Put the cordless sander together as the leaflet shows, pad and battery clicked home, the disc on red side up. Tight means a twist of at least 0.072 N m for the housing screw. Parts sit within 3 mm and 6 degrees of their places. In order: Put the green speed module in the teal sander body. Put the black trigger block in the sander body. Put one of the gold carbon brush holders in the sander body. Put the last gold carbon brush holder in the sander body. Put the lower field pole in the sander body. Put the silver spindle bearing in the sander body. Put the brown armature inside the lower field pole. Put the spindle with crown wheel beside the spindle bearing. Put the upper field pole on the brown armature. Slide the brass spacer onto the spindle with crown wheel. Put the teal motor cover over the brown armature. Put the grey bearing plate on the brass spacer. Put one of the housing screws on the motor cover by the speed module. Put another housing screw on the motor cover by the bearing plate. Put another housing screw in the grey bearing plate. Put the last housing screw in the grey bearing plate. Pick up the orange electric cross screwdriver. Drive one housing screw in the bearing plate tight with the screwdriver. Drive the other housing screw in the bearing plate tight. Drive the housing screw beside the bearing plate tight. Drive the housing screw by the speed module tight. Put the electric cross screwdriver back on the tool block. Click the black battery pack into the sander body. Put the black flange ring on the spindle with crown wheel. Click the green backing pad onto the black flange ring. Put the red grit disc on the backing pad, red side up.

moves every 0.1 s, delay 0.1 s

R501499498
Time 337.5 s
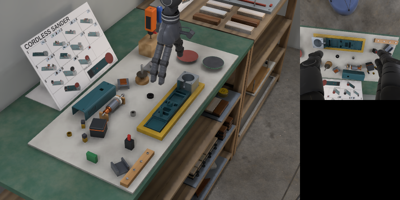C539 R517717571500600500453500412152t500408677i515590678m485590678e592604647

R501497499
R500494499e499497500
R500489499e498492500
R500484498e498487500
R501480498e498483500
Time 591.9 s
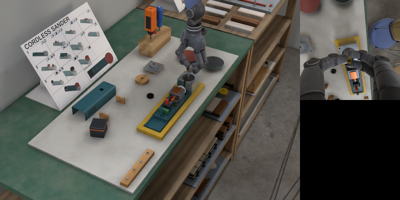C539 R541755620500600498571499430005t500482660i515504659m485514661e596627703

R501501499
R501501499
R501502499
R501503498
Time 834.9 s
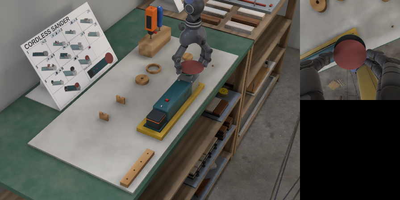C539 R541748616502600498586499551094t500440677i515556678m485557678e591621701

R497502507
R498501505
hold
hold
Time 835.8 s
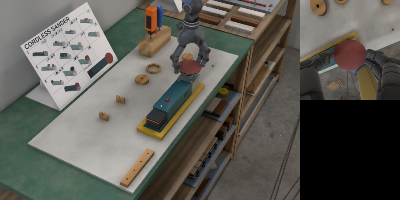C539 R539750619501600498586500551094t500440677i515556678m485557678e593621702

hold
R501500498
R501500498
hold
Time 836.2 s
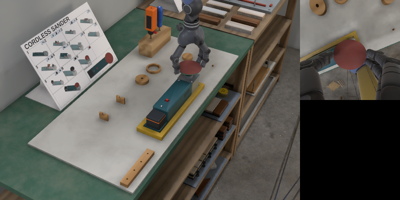C539 R539750619501600498586500551094t500440677i515556678m485557678e593621702

hold
Rt500491500i500505500m500505500
Rt500483499i500509500m500509500
Rt500480497i500512499m500512499
Rt500493499i500504500m500505500
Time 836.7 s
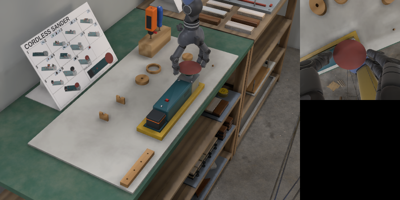C539 R539750619501600498586500551111t500429676i515562678m485562678e593622702

Rt500505500i500498500m500499500
Rt500510502i500495501
Rt500508501m500497500
hold
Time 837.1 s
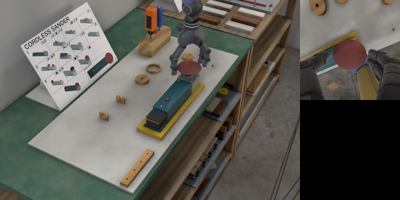C539 R539750619501600498586500551112t500429676i515563678m485564678e593622702

Rt500502500i500499500
hold
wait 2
R501496499
R501493499
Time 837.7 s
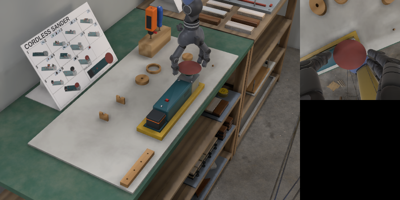C539 R539750619501600498586500551106t500433677i515561678m485563678e593622702

R501489499
R501487498
R500489498
hold
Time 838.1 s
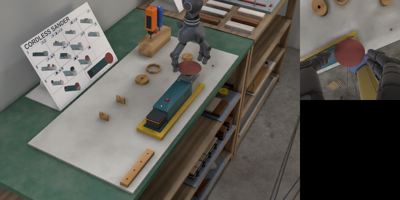C539 R539746619501600498586500551106t500433677i515561678m485563678e594620703

R500498499
hold
Rt500512500i500490500m500489500
Rt500532500i500478500m500477500
Rt500530500i500479500m500478500
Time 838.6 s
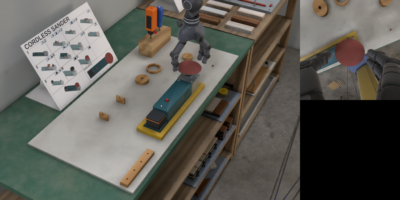C539 R539746619501600498586500551101t500436677i515559678m485561678e594620703

Rt500524499i500481500m500481500
Rt500511500i500485500m500484500
hold
Rt500502500
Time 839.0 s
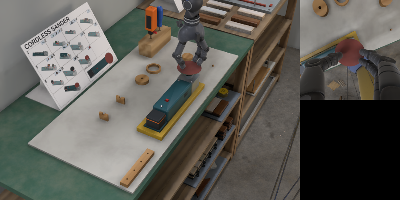C539 R539746619501600498586500551044t500468677i515534678m485535678e594620703

hold
hold
hold
R497499496502500500500
R494500493503500499500
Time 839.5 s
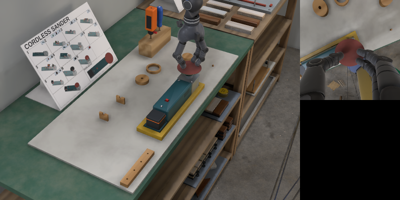C539 R539746619501600498586500551036t500470677i515529678m485529678e594620703

R495502493503499499500e484497492
R498503496e493500496
R501503499e501502501
R502503500
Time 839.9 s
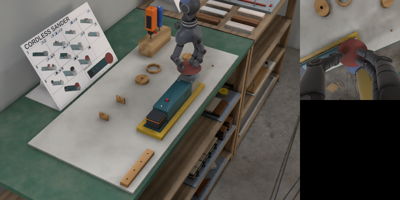C539 R537747617502600502586497551036t500470677i515529678m485529678e588619699

hold
hold
hold
Rm500500501
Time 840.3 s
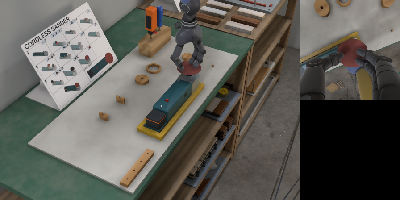C539 R537747617502600501586498551036t500470676i515528678m485528678e588619699

Rt500489493i500510488m500510488
R502501499t500493487i500506482m500506482
R502498499t500496484i500504485
R501493498t500504490i500507500m500507500
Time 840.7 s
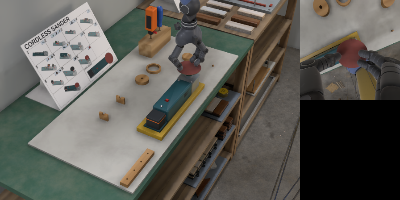C539 R537748618502600502586497551047t500464665i515533662m485533662e588619699

R501492498t500508499i500498502m500498502
R501491498t500494505i500498498m500497498
R501490499t500496500i500497495m500497495
R501491499t500499495i500499496m500499496
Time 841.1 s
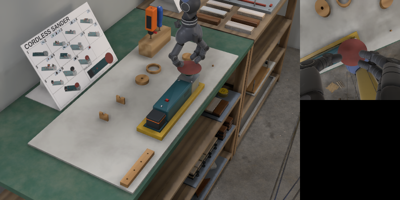C539 R537745617502600502586497551045t500465664i515532662m485532662e588618700

R501493499t500505493i500498498m500498498
Rt500513493i500491497m500491497
Rt500500501i500498500m500498500
Rt500497502i500502501m500502501
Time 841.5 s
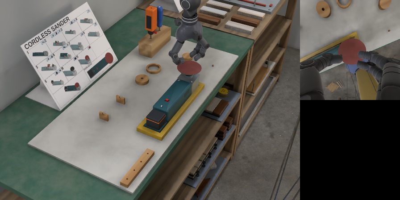C539 R537743618502600502586497551033t500472656i515528659m485528659e589617700

hold
R501494498t500494502i500509505m500509505
R501487498t500492510i500516518m500516518
R503477497t500479517i500517515m500517515
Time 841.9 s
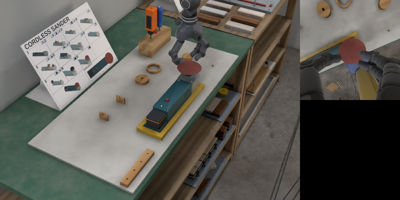C539 R537742617502600502586497551047t500465660i515535663m485535663e589617700

R507468495t500475514i500520510m500520510e504473502
R510463492t500473507i500526503m500526503e503464501
R513460489t500474502i500528502m500528502e503466499
R516465489t500471500i500530501m500530501e505469499
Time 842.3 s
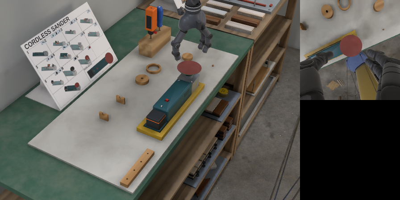C539 R540729616501600502586498551106t500435677i515564678m485564678e589607700

R516468489t500478499i500517501m500517501e505470499
R514477491t500486499i500512499m500512499e504481499
R510485493t500495499
R506492496t500499500
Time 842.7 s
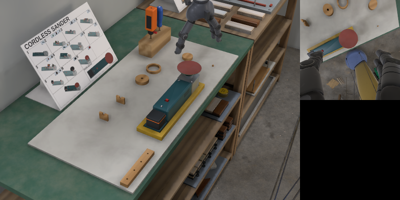C539 R546718612501600502586498551152t500408676i515588679m485588678e591595699

hold
R501498498m500501500
hold
hold
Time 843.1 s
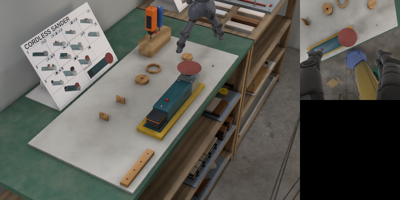C539 R547717612502600502586497551152t500408676i515590678m485591678e591595699

hold
hold
hold
hold
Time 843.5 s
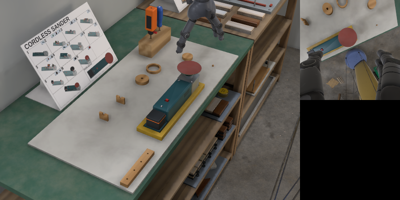C539 R547717612502600502586497551152t500408677i515590678m485591678e591595699

hold
hold
hold
hold
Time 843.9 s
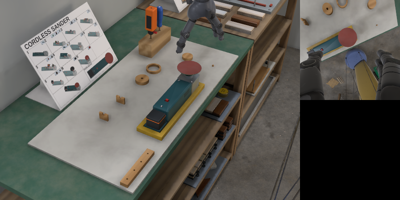C539 R547717612502600502586497551152t500408677i515590678m485591678e591595699

done
